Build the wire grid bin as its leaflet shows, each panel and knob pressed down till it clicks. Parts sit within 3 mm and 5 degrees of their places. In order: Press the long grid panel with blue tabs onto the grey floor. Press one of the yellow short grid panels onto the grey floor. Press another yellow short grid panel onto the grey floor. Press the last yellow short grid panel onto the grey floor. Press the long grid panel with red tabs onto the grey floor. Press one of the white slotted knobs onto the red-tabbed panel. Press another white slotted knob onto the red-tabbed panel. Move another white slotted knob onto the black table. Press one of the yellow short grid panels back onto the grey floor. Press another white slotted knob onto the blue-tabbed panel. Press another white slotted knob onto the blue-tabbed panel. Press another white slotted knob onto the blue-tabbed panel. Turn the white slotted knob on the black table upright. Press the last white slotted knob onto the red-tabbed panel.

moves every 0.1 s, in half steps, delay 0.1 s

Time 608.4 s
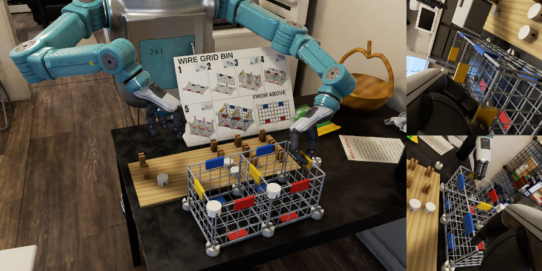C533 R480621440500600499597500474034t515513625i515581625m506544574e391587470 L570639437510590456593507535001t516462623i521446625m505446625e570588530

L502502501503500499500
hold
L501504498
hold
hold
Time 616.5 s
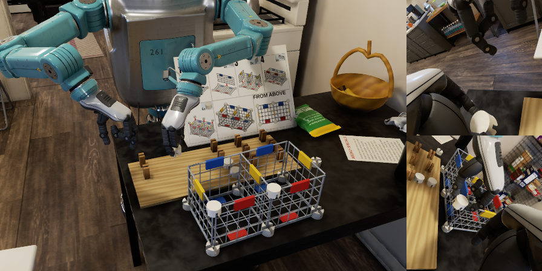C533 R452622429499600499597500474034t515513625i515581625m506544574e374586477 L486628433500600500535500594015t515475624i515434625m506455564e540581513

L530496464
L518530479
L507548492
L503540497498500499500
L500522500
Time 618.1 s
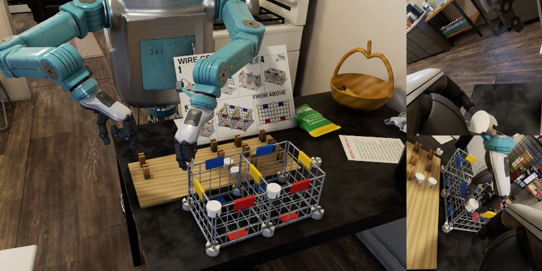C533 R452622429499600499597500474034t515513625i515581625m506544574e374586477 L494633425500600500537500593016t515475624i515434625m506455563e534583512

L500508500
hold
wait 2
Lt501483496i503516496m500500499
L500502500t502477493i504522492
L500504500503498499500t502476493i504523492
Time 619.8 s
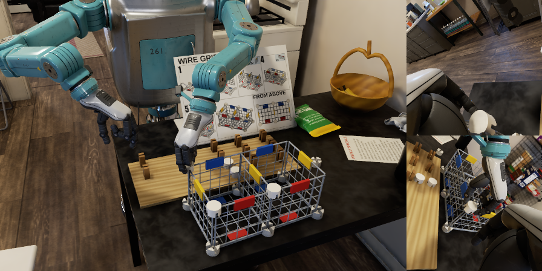C533 R452621429499600499597500474034t515513625i515581625m506544574e374586477 L493636425500600499536501593015t514475623i515435625m506455562e533585512

hold
hold
hold
hold
L501504503503500499500t502479495i503519494
L501502503t501491498i501508498
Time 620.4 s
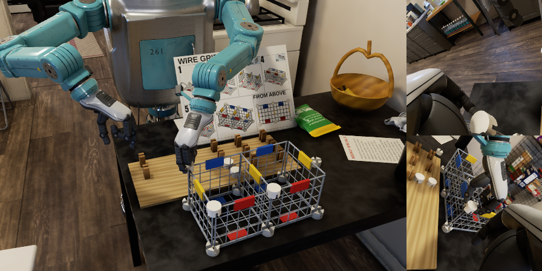C533 R452621429499600499597500474034t515513625i515581625m506544574e374586477 L493635424500600500536501593015t515476624i515436625m506455562e533584512

Lt500501500i500501500
R504502501 L501496503t500502500i500499500
R519514507 L502478501t500502500i500499500
R539526514 L505460504t500502500i500499500
R562534522 L519450518499502496500t500505500i500497500m500500501
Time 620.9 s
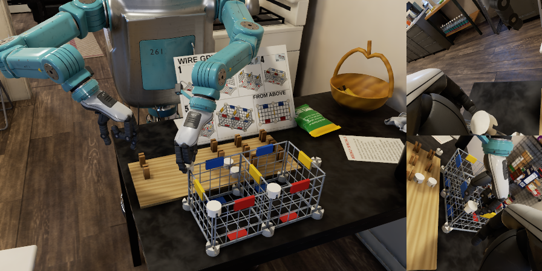C533 R453623429499600499597500474034t515513625i515581625m506544574e374586477 L494634425500600501536499593019t515477624i515432625m506455562e534583512

R581538529 L538452537500506489500t500509500i500489500m500501505
R590542533 L555464554497508484500i500489500m500502507
R592542533 L566476564498508482500m500502508e595478532
R592540533 L572486571499508480500m500500506e594478540
R594538534 L573492573497508478500m500499504
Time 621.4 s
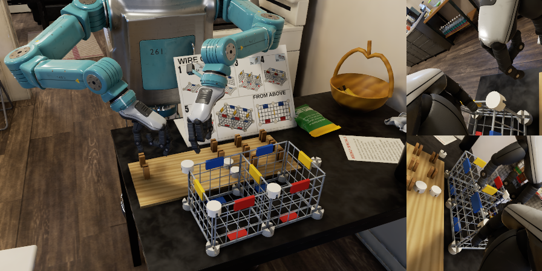C533 R473633436499600500597501474034t515513625i515581625m506544574e386592473 L504623435511599498540497592031t514486624i515421625m506457569e551578517

R594540534 L575498576497508478500i501499500m500499503
R592540533501500498500e572516494 L575498574497508480500
R591540535 L575500574497508480500i500499500
R592538533 L573504573497508480500t501500501
R592540533 L573504573497508480500
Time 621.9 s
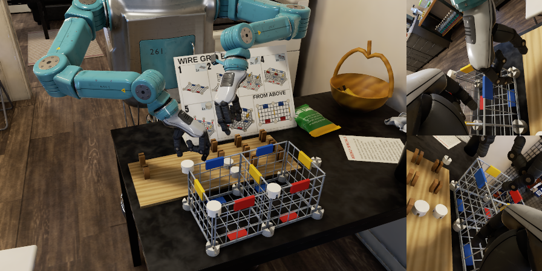C533 R497643445500600500597500474034t515513625i515581625m506544574e405597471 L524622454529596493545493589034t514487624i515420625m506457574e573575531

R590540533 L575504574497508480500e558490570
R590540533 L573504573497508480500e553488572
R585540531 L569502568494506481500
R566536524 L555500554495504483500
R545528516 L537496539498502489500
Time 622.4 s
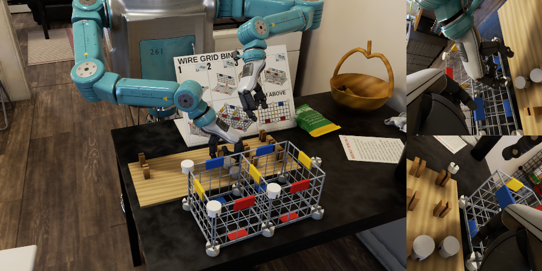C533 R521653454500600500597501474034t515513625i515581625m506544574e428602475 L544622473545588486550489586034t515487625i515420625m506457574e587573550

R523516508 L518496519
R508506503
hold
hold
hold
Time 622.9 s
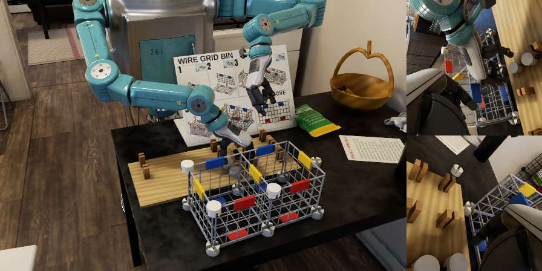C533 R527657456500600500597500474034t515513625i515581625m506544574e434604478 L549622478549586484550487586034t515487625i515420625m506457574e590573556

R500508500t500507500i500495500
R500516500 L500500500
R499522502500498500500t500507500i500495500 L500500500500502500500
R500524500t500505500i500495500
R500524500t500504500i500495500
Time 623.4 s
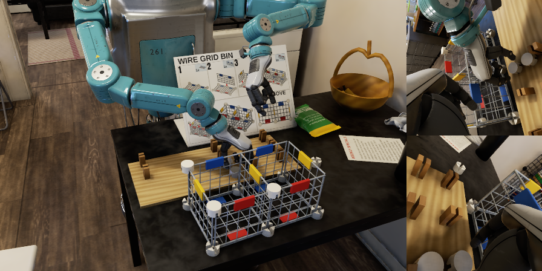C533 R527661457500600500597500475024t515520625i515576626m506544574e434605479 L549622478549586484551487585034t515487625i515420625m506457574e590573556

R500520500t500505500i500495500
R500512500t500505500i500495500
R500504500t500506500i500494500
Rt500506500i500494500
Rt500504499i500496499
Rt501510497i501490497m500500498
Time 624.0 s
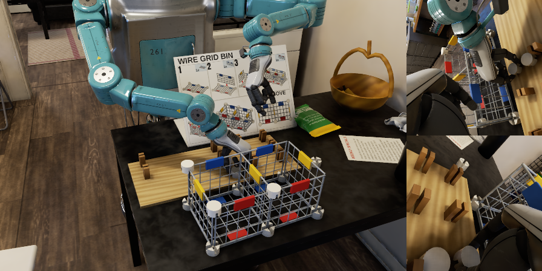C533 R527664457500600500597500475015t515526625i515569626m506543574e435607480 L549622478549586484551487585034t515487625i515420625m506457574e590573556

Rt501515495i502485495m500500497
Rt501516495i502484495
Rt501517495i502484496m500500497
Rm500500497
R500488500m500500497
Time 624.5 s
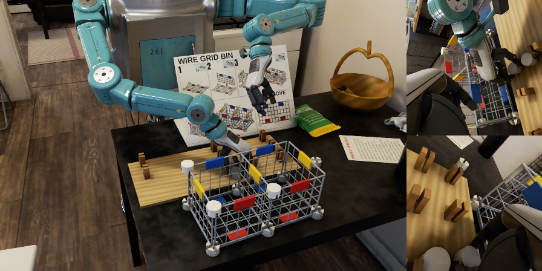C533 R527664457500600500597500475014t515527624i516568625m506544570e435607480 L549622478549586484551487585034t515487625i515420625m506457574e590573556

R500468500m500500497
R500442500e493470483
R500420500m500500497e493458478
R501408498
R501406498m500500497
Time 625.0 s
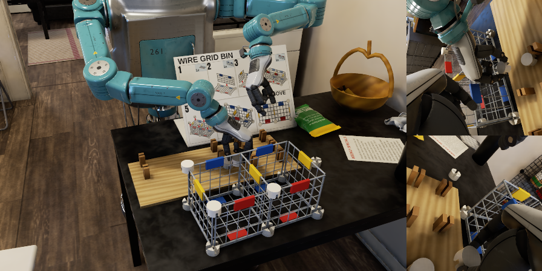C533 R527651457500600500597500475014t515527624i515568625m506544566e433601477 L549622478549586484551487585034t515487625i515420625m506457574e590573556

R500408487502502501500
R500410470502506501500
R501420451500510500500m500501499
R501432439500512500500
R503456439500512500500
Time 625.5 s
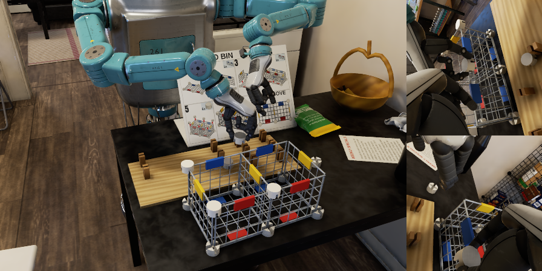C533 R527628449500600500595500470014t515527624i515568625m506544563e434590474 L549622478549586484551487585034t515487625i515420625m506457574e590573556

R503488450500510500500
R501520468500508500500
R501536485
R499534496
R500518500
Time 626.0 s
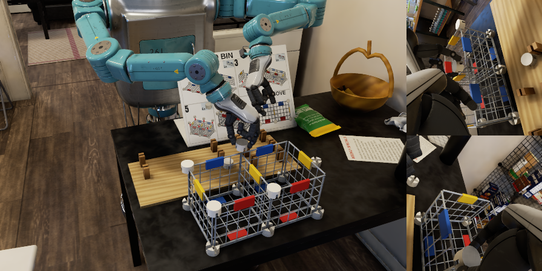C533 R528629440500600501593500464014t515527624i515568625m506545563e439587475 L549622478549586484551487585034t515487625i515420625m506457574e590573556

hold
hold
R500500500498500499500
R499504502497500497500
R496508505494500494500e477508492
R497512503496500494500
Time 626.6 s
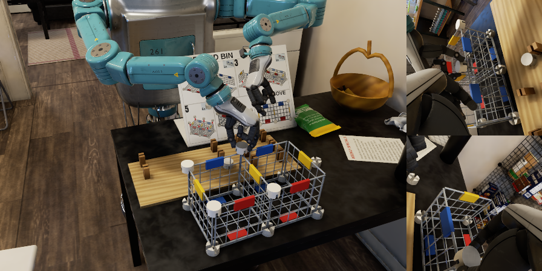C533 R528631440501600499593499464014t515527624i515568625m506545563e438589475 L549622478549586484551487585034t515487625i515420625m506457574e590573556

R497512501
R500514500
R500512500
R500512500
R500510500
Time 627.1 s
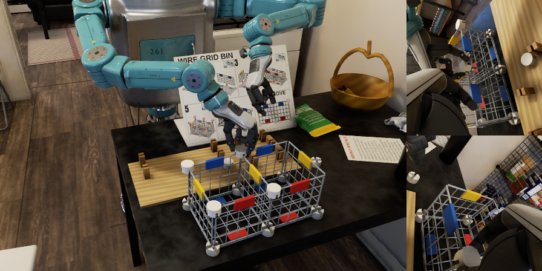C533 R527634441504600498593496464014t515527624i515568625m506545563e435591474 L549622478549586484551487585034t515487625i515420625m506457574e590573556

hold
hold
R500504500t503520494i503479493
Rt503524492i503476491
R500506500500502500500i503475491
R500510500
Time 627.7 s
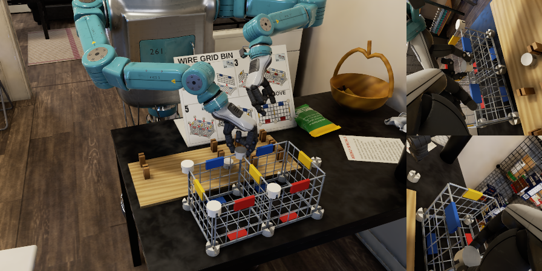C533 R527635441504600497593496464014t515527624i515568625m506545563e435592474 L549622478549586484551487585034t515487625i515420625m506457574e590573556

R500512500i504476492
R500518500
R498522499
R498524499
R498528499
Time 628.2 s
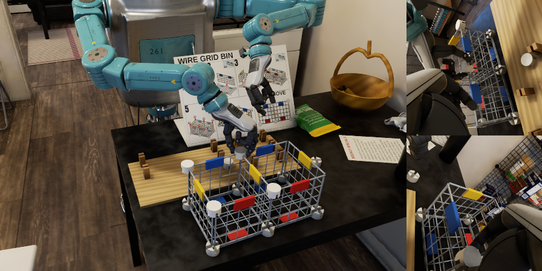C533 R527635441505600497593495463014t515527624i515567625m506545563e435592475 L549621478549586484551487585034t515487625i515420625m506457574e590573556

R498532499
R498534499
R498536499
R501502498501500503500
hold
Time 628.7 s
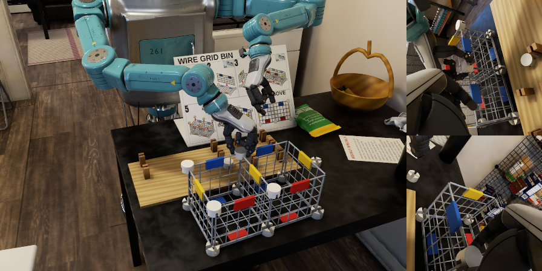C533 R528636441505600497593494463014t515527624i515567625m506545563e435593475 L549621478549586484551487585034t515487625i515420625m506457574e590573556

hold
hold
hold
Rt502526491i504477492
R498502499t501513497i502488497 L493512495503502503500
R498500499t500499500i500499500 L482534491507504509500
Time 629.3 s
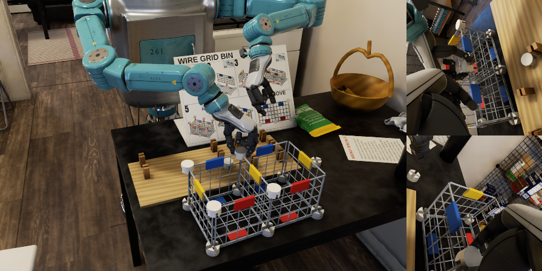C533 R528636441504600497593495463014t516527624i515567625m506545563e436592475 L549622478549586484551487585034t515487625i515420625m506457574e590573556

R498498499i500501500 L464554483511506517500
Rt500498500i500501500 L449570477517510523500
R498488499t500498500i500501500 L438576471521512529500
R500472500t500497500i500502500 L436578470521512529500
R492456497t500491500i500508500m500499504 L436578470521512529500
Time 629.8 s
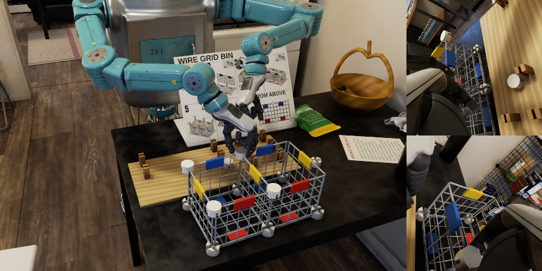C533 R527635441504600497593495463018t516525624i515570625m506545563e435592474 L538636474533594493559485580034t515487625i515420625m506457574e586580548

R479452493t500489500i501512500m500498507 L436578470522512527500e456540450
R461458486502500501500i500508500m500499509 L446572474521510525500e456538456
R442470477i500503500 L460560481515508518500e463534467
R442478479t500499500m500501504 L476540489509506512500
R455482484 L489518496
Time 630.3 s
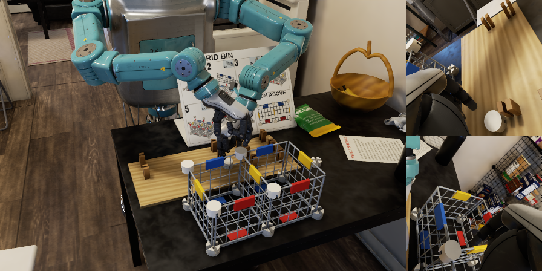C533 R520625438504600498593496463033t515513624i515581625m506543572e428588471 L523655467512599509569486571034t515487625i515420625m506457574e576590536

R474486490m500500502
hold
hold
hold
R500500500 L501508498500486500500t500498500i500503500
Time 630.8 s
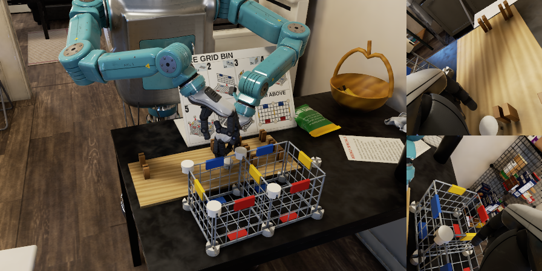C533 R513622435504600498593496463033t515513624i515580625m506543574e423587470 L521657467510599510570486570034t515487625i515420625m506457574e574591535

L501514498500474500500t500495500i500505500
L500522500500472500500i500505500
L500524500500476500500t500495500i500505500
L502526501500484500500t500495500i500505500
L500522500t500495500i500505500
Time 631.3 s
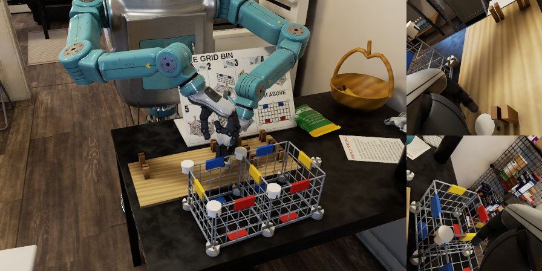C533 R513622435504600498593496463033t515513624i515580625m506543574e423587470 L521661467508599512556486581026t515482625i515425625m506457574e574593536

L500512500t500495500i500505500
Lt500495500i500505500
Lt500495500i500505500
Lt500497500i500502500
Lt500494499i501506499m500500499
Lt501488497i502511497m500500497
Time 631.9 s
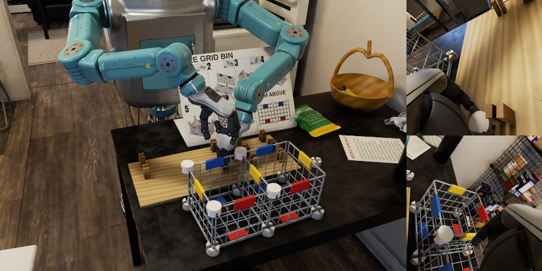C533 R513622435504600498593496463033t515513624i515580625m506543574e423587470 L521664467507599512554486583017t516476625i515431626m506457574e574595536

Lt501484495i502516495
Lm500500497
Lt501483496i502516496m500500497
L500486500m500500497
L500462500m500500497
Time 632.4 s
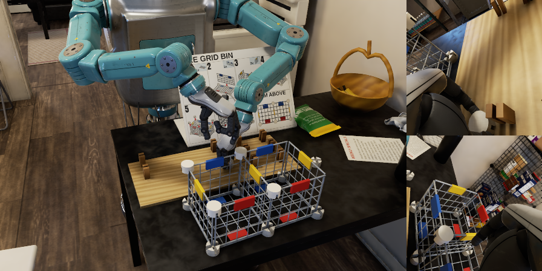C533 R513622435504600498593496463033t515513624i515580625m506543574e423587470 L521664467507599512554486583015t515474624i515433625m506456570e574595536

L503432499
L504406499t502484496i502517495m500500497
L517394495500498500500e516442502
L534396489501494498500m500500497
L553406483501492498500
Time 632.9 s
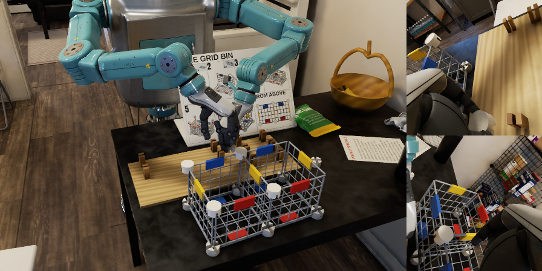C533 R513622435504600498593496463033t515513624i515580625m506543574e423587470 L523646466507599511554487583014t515473625i516432626m506456566e577586537

L569416480502490501500
L581426476502488501500m500499498
L591436473500486500500
L596452471500486500500
L600468470500484500500
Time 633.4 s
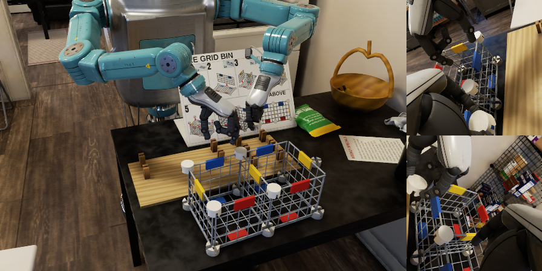C533 R513622435504600498593496463033t515513624i515580625m506543574e423587470 L541624461506599512545486588015t515473625i516432625m506456563e581576540

L591492473500486500500e502492501
L570520478499490497500
L541544487499494497500
L517554493
L504542499
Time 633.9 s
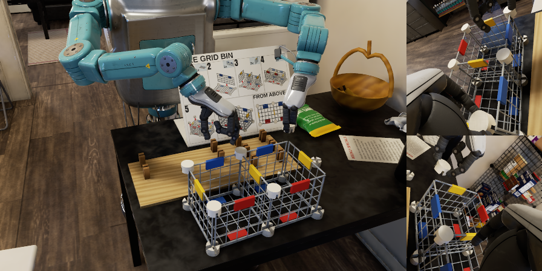C533 R513622435504600498593496463033t515513624i515580625m506543574e423587470 L561625455505599513536486592015t515473625i516432625m506455562e582576541

L500522500
hold
hold
hold
L499502502497496501500
L499506504495490502500
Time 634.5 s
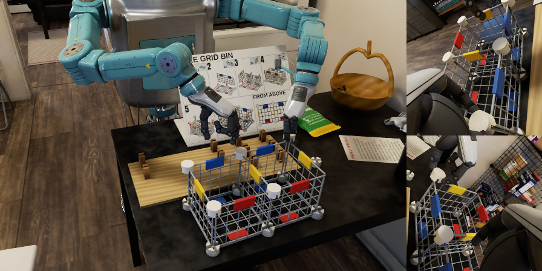C533 R513622435504600498593496463033t515513624i515580625m506543574e423587470 L562630455506599513536486592015t515473625i516432625m506455562e582579541

L501510504493488502500t503484495
L501510503
L500512500
L500512500
L500512500
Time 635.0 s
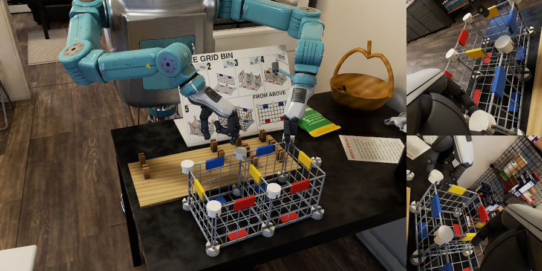C533 R513622435504600498593496463033t515513624i515580625m506543574e423587470 L562633455504599509530490595015t516473624i516432625m506455562e583580543

L500512500
hold
hold
L500502500t502483496i502518495
Lt503476493i503524492
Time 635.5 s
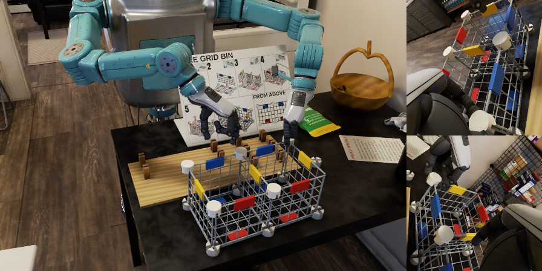C533 R513622435504600498593496463033t515513624i515580625m506543574e423587470 L562635455504599509530490595015t516474624i516432625m506455562e583581543

L500506500t503475492i503525491
L500508500501500498500
L500510500
L500514500t502475492
L500520500
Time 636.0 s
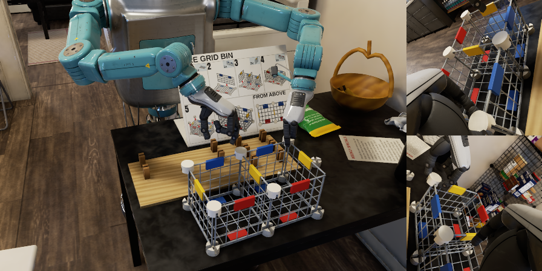C533 R513622435504600498593496463033t515513624i515580625m506543574e423587470 L562635455505599509530490595015t517474624i515433625m506455562e583581543

L502522501
L502526501
L501530503
L501532503
L501534503
